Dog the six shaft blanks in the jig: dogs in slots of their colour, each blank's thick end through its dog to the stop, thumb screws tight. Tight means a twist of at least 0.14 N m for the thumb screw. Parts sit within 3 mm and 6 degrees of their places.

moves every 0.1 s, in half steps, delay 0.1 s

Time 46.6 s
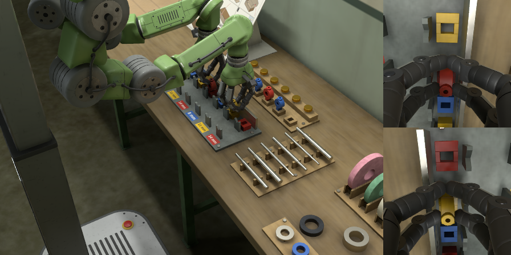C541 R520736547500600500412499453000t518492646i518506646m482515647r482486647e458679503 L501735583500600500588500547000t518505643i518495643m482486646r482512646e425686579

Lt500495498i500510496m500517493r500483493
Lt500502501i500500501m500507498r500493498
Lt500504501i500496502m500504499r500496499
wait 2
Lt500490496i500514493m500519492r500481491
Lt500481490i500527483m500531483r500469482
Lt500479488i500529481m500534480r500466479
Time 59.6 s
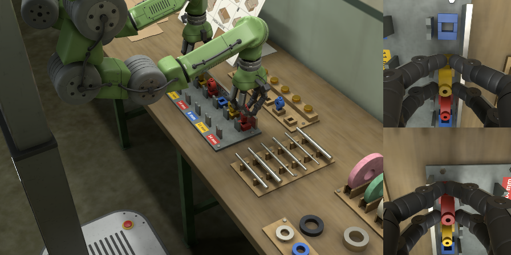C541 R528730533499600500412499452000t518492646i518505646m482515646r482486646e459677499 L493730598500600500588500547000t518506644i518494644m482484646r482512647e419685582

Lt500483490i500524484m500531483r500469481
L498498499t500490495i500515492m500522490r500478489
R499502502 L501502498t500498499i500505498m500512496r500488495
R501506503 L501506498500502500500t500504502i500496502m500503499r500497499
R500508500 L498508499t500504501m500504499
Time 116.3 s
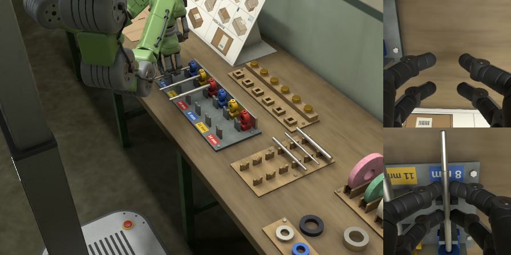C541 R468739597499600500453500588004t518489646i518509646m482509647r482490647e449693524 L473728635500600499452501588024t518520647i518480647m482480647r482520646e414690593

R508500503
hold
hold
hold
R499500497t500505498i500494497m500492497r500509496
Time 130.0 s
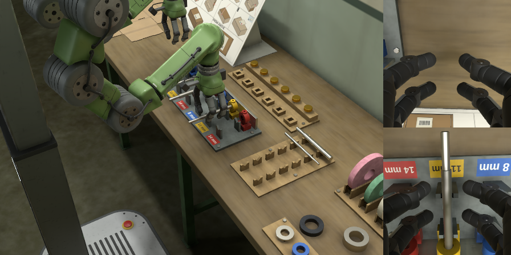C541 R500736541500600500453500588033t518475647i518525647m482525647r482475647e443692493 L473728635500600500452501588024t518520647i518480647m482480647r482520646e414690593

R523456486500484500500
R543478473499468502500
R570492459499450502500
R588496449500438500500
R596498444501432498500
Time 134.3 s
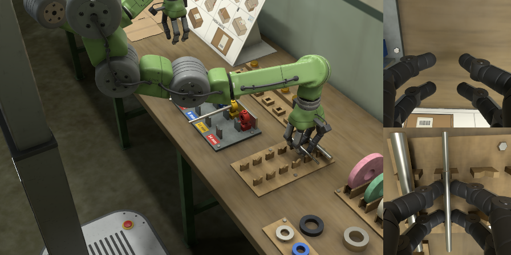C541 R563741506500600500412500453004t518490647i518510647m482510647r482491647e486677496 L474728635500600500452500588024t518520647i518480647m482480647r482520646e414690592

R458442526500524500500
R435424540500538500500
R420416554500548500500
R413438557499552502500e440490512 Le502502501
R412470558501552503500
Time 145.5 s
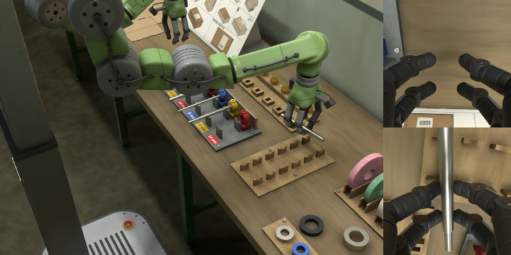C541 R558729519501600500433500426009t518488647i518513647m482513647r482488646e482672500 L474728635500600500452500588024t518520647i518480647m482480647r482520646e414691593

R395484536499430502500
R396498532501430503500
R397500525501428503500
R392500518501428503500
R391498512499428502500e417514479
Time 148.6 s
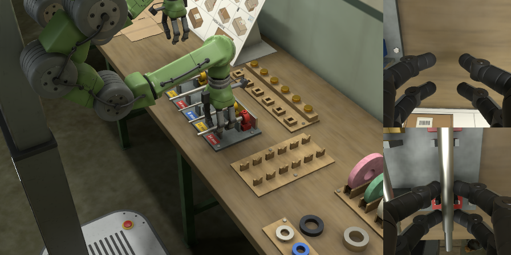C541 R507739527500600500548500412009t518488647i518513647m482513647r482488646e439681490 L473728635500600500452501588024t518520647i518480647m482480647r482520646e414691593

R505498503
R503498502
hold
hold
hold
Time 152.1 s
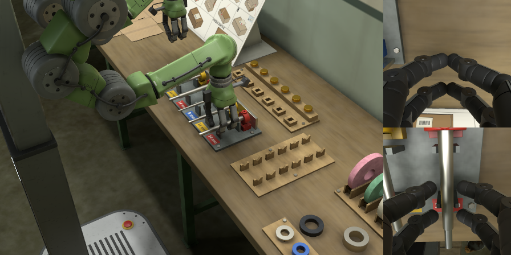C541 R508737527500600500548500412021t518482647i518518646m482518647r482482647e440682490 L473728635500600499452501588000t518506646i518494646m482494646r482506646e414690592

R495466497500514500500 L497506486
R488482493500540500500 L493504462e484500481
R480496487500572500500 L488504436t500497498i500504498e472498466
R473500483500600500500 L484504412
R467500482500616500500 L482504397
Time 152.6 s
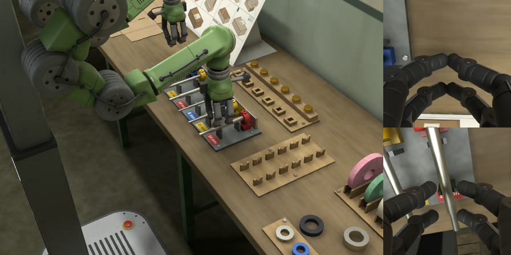C541 R505732526500600500512500401021t518482647i518518646m482518647r482482647e437682489 L472729626500600500452500588000t518506646i518494646m482494646r482506646e408690586

R465498481500620500500 L481504394
R467500482500620500500 L483504395r500497499
R467500484500622500500 L483506395499500502500t500498499
R467500484499622502500 L483506395m500503498
R467500482499622502500 L481506394
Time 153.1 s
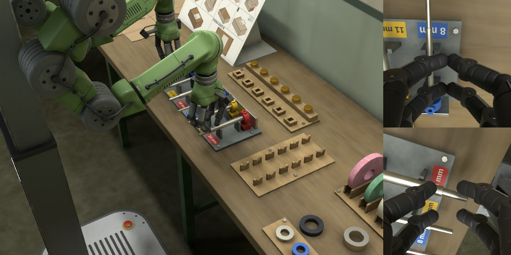C541 R496732521500600500417501444021t518482647i518518646m482518647r482482647e430687484 L468731598500600501452499588000t518507646i518494646m482494646r482506646e397693578

R467500482500622500500 L481504394
R467498482500620500500 L483502395
R466498483499620502500 L483502395
R467500484499622502500 L482500392
R472502485499610502500 L485500403
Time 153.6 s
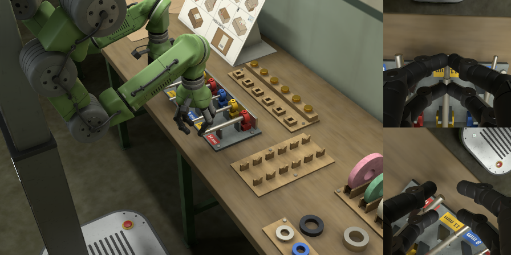C541 R488732517500600500412500548021t518482647i518518646m482518647r482482647e423692480 L463732571500600501452499588000t518507646i518494646m482493646r482506646e391695577

R477500488500588500500 L488500422
R484504492500558500500 L491504450m500504499
R492512497500526500500 L498510477
R498514499 L500512496
R499506502499500502500 Le485468505
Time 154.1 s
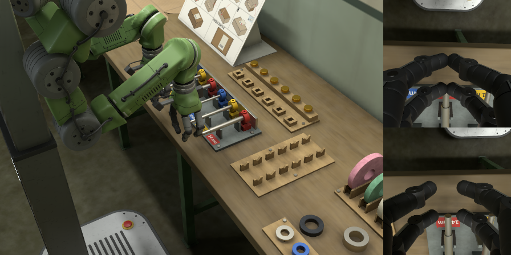C541 R484733514500600500452500588021t518482647i518518646m482518647r482482647e419694479 L461733556500600500452500588000t518507646i518494646m482493646r482506646e392697577

hold
R498500499500500500500
R498500499 Li500503499
hold
hold
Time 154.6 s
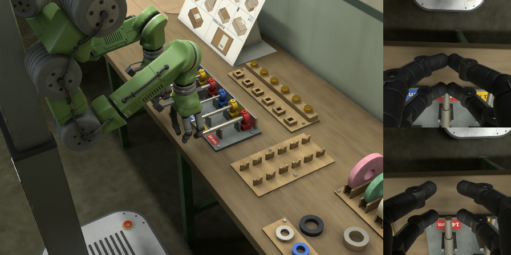C541 R484734514500600500453500588021t518482647i518518646m482518647r482482647e419694479 L461734556500600500452500588000t518507646i518494646m482493646r482506646e392697577

hold
L499502502
hold
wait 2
R499508502t500505500i500495500m500494500r500506500 L500508500
R499516502 L500518500
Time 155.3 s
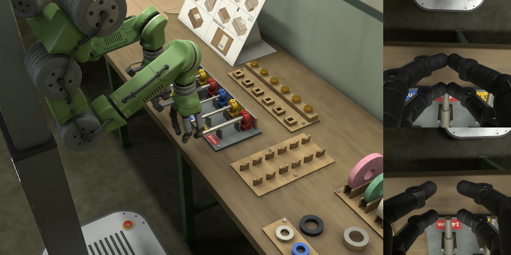C541 R484734514500600500453500588021t518482647i518518646m482518647r482482647e419695479 L461734557500600500452500588000t518507646i518494646m482493646r482506646e392698577

R502520501t500505500m500494499r500506499 L502522501
R503520502t500505500i500495500m500493499r500506499 L503520502e494504501
R505514503t500505500i500495500r500506500 L505514503e497498501
R507508504t500505500i500495500m500495500r500505500 L507508504
R512504507t500505500i500495500m500495500r500505500 L512502507
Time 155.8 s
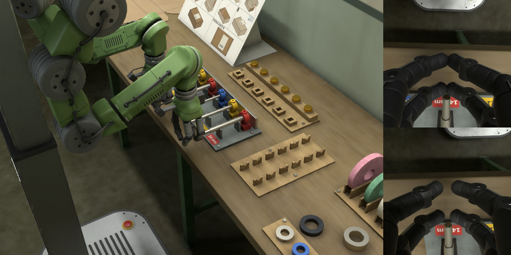C541 R485739515500600500453500588004t518490647i518511647m482509646r482491647e420696479 L462739557500600500452500588000t518507646i518494646m482493646r482506646e392699577

R517500511t500505500i500495500m500496500r500504500 L517500511
R525498513t500502500i500497500m500499500r500501500 L522498514
R527498514t500505498i500492497m500492497r500509497 L524500515i500504498
R525498513t500506497i500491496m500491496r500510496 L523500512
R517500511t500505498i500494497m500493497r500507497 L518500509
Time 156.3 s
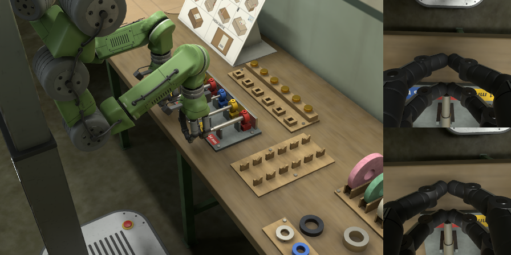C541 R490739518500600500453500588000t518494647i518507647m482506647r482494647e426697482 L467739560500600500452500588000t518507646i518494646m482493646r482507646e396699576

R508500505t500504498 L508498505
R499498502 L499498502
R480498497i500495498m500494498 L479500496
R457500497t500503498r500506497 L457500494r500496498
R443500512 L442500514
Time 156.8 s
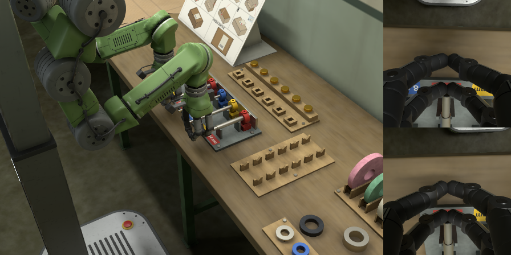C541 R489739518500600500453500588000t518495647i518507647m482506647r482494647e424697480 L466739560500600500452500588000t518507646i518494646m482494646r482507646e393699577

R441498534m500494497 L443498535
R454500551 L453500553
R470500556m500495498r500505498 L469500558i500503499
R494500543i500496498m500495498 L494502543
R515500526 L516500524
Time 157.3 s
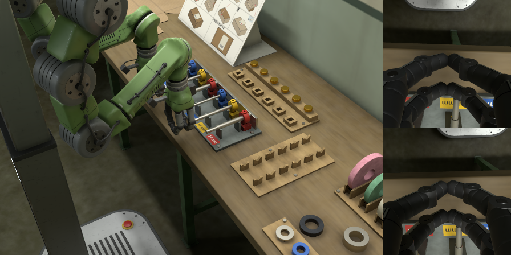C541 R478739529500600499452501588000t518494646i518507647m482506647r482494647e427698476 L455739571500600499452501588000t518507646i518494646m482494646r482506646e382698578

R527500514 L527500514
R528500512 L528500512
R521500511m500495497 L521500511
R515498510 L516498508
R508498505t500502498 L508498505
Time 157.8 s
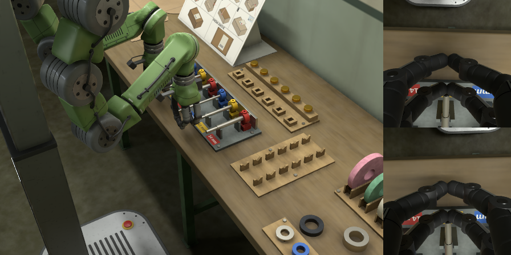C541 R484739533500600500453500588000t518494646i518507646m482506646r482494647e431699482 L461739575500600500452500588000t518507646i518494646m482494646r482506646e388698577

R499498502t500502499m500496498r500504497 L499500502
R479498496 L479500496
R457500494t500503499 L457500494
R444500510r500504498 L442500511
R442500532 L442498532
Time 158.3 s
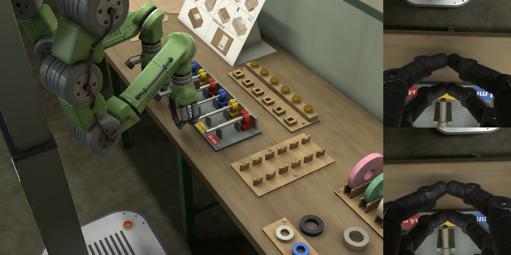C541 R478739532500600500453500588000t518494646i518507646m482506646r482494646e429698477 L455739575500600500452500588000t518507646i518494646m482494646r482507646e380698577

R453498553 L452500550
R470500556 L470500556
R494500543 L494502543
R516500524 L515500526
R527500514 L528500515
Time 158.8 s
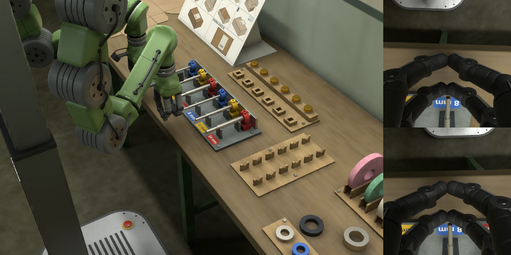C541 R471739544500600499453501588000t518494646i518507646m482506646r482494646e435700481 L448739586500600499452501588000t518507646i518494646m482494646r482507646e375696574

R528500512 L529500513
R523498512 L524500510
R518498509 L516498508
Rm500497498 L508498505
R502498501 Lt500497499
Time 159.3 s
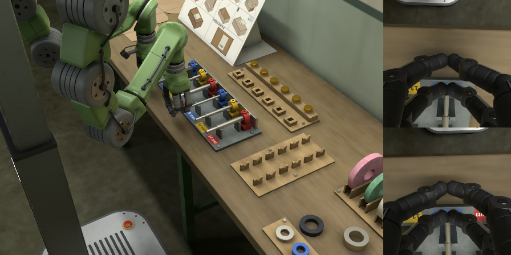C541 R476739547499600500453500588000t518494646i518507646m482506646r482494646e437700486 L454739589499600499452500588000t518507646i518494646m482494646r482506646e381697575

R497494498r500503499 L497494498r500497499
R492488495 L492488495m500503499
R493470496i500497499 L493470496t500498499
R501454498t500502499 L501454498
R518460497m500497499 L517458496
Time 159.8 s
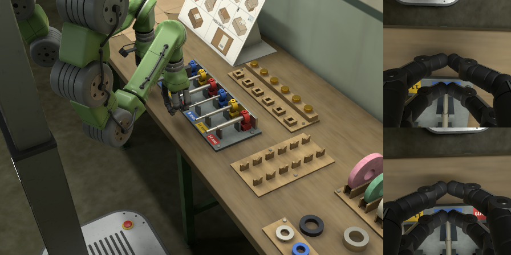C541 R476734547500600500453500588000t518494646i518507646m482507646r482494646e437697485 L453735589500600500452500588000t518507646i518494646m482494646r482506646e381695575

R535476493 L535476493
R557482491 L557482491
R573480489 L575480490
R581482487 L581480487
R578486488 L578486488
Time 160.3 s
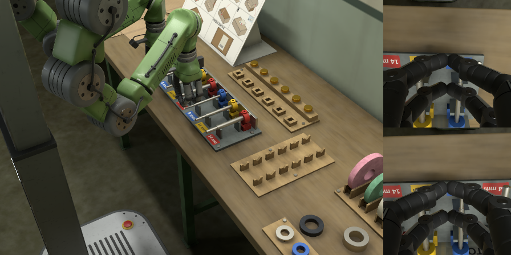C541 R489728544499600500453500588000t518494646i518507646m482507646r482494646e442692492 L466728587499600500452500588000t518507646i518494646m482494646r482506646e397692578

R563492490 L564492488
R547496492t500503499 L546494491
R524498496 L522496495
R504498498
hold
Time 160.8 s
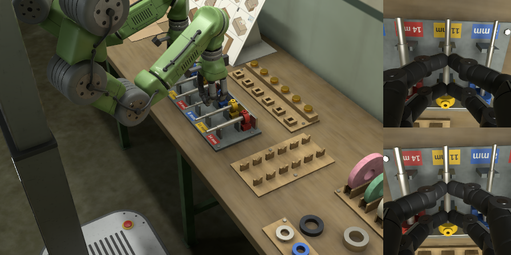C541 R502727543499600500453500588000t518494646i518507646m482507646r482494646e447691496 L479727584499600500452500588000t518507646i518494646m482494646r482506646e408691578

hold
hold
hold
B504498500
L498500499i500504498m500503498 B514494500
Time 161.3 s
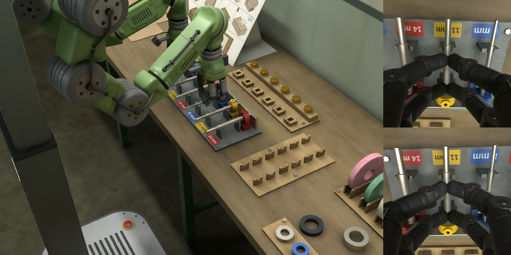C541 R502727543500600500453500588000t518494646i518507646m482507646r482494646e447691496 L479726585500600500452500588000t518507646i518494646m482494646r482506646e408691578

B527488500
B536485499
Lt500497499 B536485499
R512504500 B527488500
B512494500
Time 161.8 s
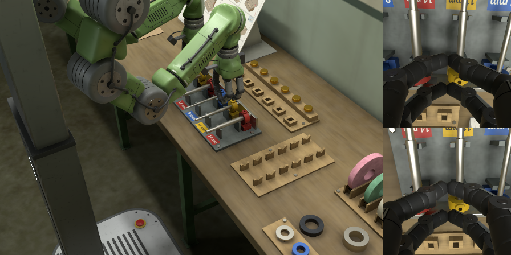C541 R519727544499600500453500588000t518494646i518507646m482507646r482494646e464691498 L496727586499600500452500588000t518507646i518494646m482493646r482506646e425691580

hold
hold
Lt500498499
hold
hold
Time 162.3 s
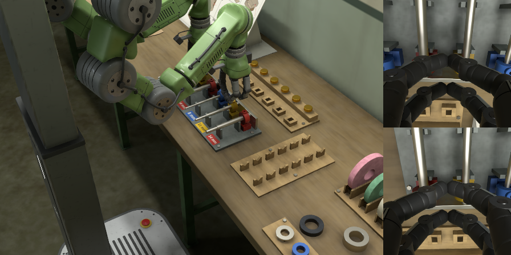C541 R517726543501600500453500588000t518494646i518507646m482507646r482494646e464691497 L494726585501600500452500588000t518507646i518494646m482493646r482506646e425691580

hold
hold
hold
hold
Rt500502499
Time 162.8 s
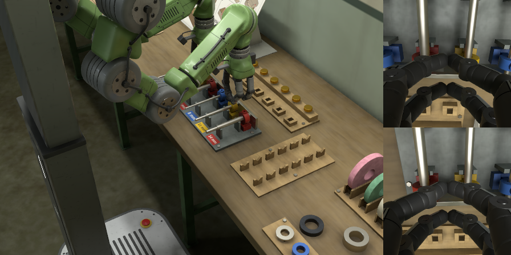C541 R520727544500600500453500588000t518494646i518507646m482507646r482494646e465691497 L497727586500600500452500588000t518507646i518494646m482493646r482506646e425691580

R511500509500494500500t500500499i500499499m500499499r500501499 L511500509500494500500t500500499i500501499m500501499r500499499
R535506524500480500500t500492500i500507500m500508500r500492500e528492522 L536506522500480500500t500509500i500492500m500493500r500507500e534496507
R557510540500466500500t500483501i500516501m500517501r500482501e545484537 L562510536500466500500t500518501i500482501m500484501r500516501e554490512
R578514556500452500500t500482501i500518501m500519501r500480501e564482552 L584512547500452500500t500519501i500480501m500483501r500518501e574486518
R589514565500444500500e577478562 L593514555500444500500m500487501e588484524
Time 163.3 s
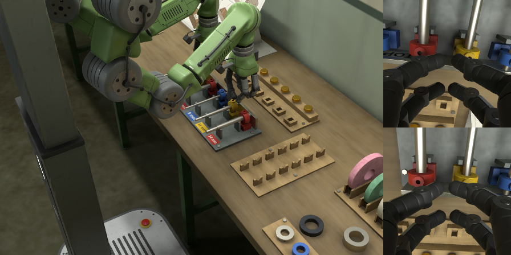C541 R528728550499600499438500578018t518483647i518516647m482517646r482484646e474689505 L506728591499600500437500578020t518519646i518484646m482484646r482515646e436689582

R591512566501442498500m500506500r500493500 L595512559501442498500t500504500i500493500
R590510568501442498500r500498500 L595510559501442498500i500498500
R590510568503442499500 L595510559501442498500t500499500
R581510560504446498500t500501500i500500499m500499500r500501500 L585510553502448497500t500499500i500501500
R565510547502456497500i500499500 L569510541502458497500t500499500
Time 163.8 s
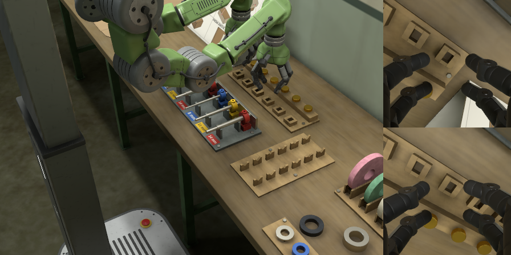C541 R552732568498600499407499537036t518474647i518526647m482526646r482474647e495680521 L531732607498600499407498536037t518526647i518473647m482475647r482525647e460683590

R540508530502472497500i500499500 L544508525500472496500t500499500
R516508512m500499500r500501500 L517508511i500501500r500499500
R500506500501496498500r500501500 L499506502t500499500i500501500m500501500
R497500498 L494502499501500498500i500501500
R497500498501500498500
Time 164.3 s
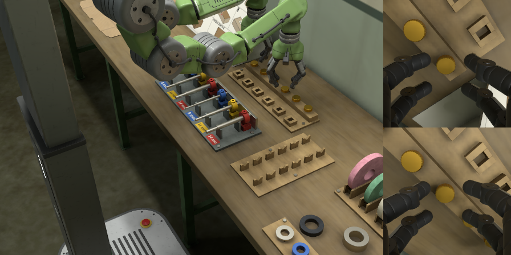C541 R560734573499600499402500520034t518475647i518525647m482525646r482475647e500678525 L539735612500600499402500521034t518525647i518475647m482475647r482525647e465681592

hold
R500500500
hold
hold
L498496496
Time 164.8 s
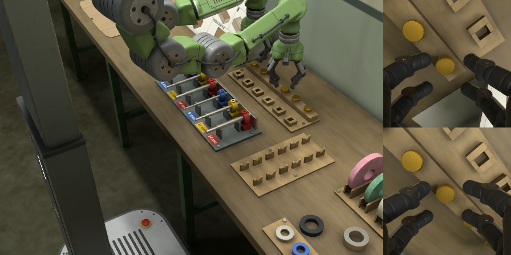C541 R560735573500600500402500521034t518475647i518525647m482525646r482475647e499678525 L539735612500600500402500521034t518525647i518475647m482476647r482524647e465681592

hold
hold
hold
R500512500t500503500i500497500m500498500r500503500 L499512502t500497500i500503500m500503500r500497500
R502524501t500506500i500495500m500495500r500505500 L501524503t500495500i500505500m500505500r500495500
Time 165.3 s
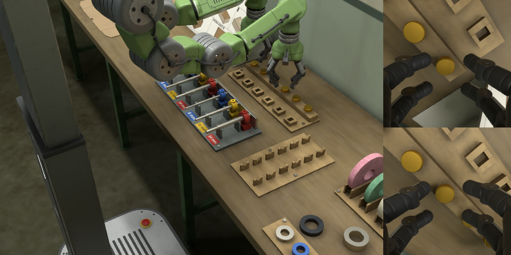C541 R560735573500600500402500521033t518475647i518525647m482525646r482475647e500678525 L540735611500600500402500521034t518525647i518475647m482476647r482524647e465681592

R502528501i500494500r500505500 L500528500t500495500i500505500m500505500r500495500
R501524498t500506500i500494500m500495500r500505500 L500526500t500495500i500505500m500505500r500495500
R498518499t500506500i500494500m500495500r500505500 L498518499t500495500i500505500m500505500r500495500
R497510498t500506500i500494500m500495500r500505500 L498510499t500495500i500505500m500505500r500495500
R498502499t500506500i500494500m500495500r500505500 Lt500495500i500505500m500505500r500495500
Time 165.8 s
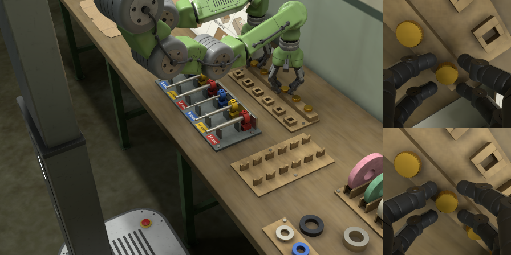C541 R561741573500600500402500521016t518485647i518517647m482518646r482482647e500679525 L540741612500600500402500521018t518517647i518482647m482483647r482517647e465682592

Rt500506500i500494500m500495500r500505500 Lt500495500i500505500m500505500r500495500
Rt500506500i500494500m500495500r500505500 Lt500495500i500505500m500505500r500495500
Rt500506500i500494500m500495500r500505500 L497500501t500495500i500505500m500505500r500495500
Rt500505500i500494500m500495500r500505500 Lt500495500i500505500m500505500r500495500
Ri500495500m500495500r500505500 Lt500495500i500505500m500505500r500495500
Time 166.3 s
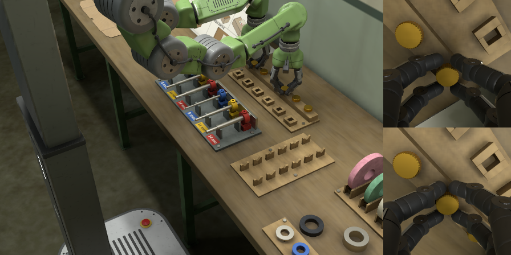C541 R561742573500600500402500521000t518493647i518508647m482511647r482489647e500679525 L540742612500600500402500521004t518509647i518489647m482490647r482510647e465682592

Ri500496499m500495500r500505500 Lt500496500i500505500m500506500r500495500
Rm500497500r500503500 Lt500496499i500506498m500506498r500494498
Rt500509496i500487494m500490495r500511495 Lt500489495i500517492m500516492r500484492
Rt500514493i500480490m500483491r500517491 Lt500482491i500525486m500525486r500475486
Rt500518490i500474485m500478487r500523487 Lt500481489i500527484m500527484r500473484
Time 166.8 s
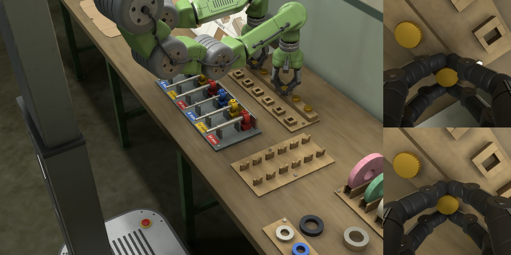C541 R561742573500600500402500521000t519495647i518507647m482507646r482494646e500680525 L540742612500600500402500521000t519505647i518494647m482494646r482506646e465682592

Rt500519489i500472483m500476486r500524486 Lm500526485r500474485
Li500526485
Rt500513493i500479489m500484492r500516491 Lt499483490
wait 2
R497498498
hold
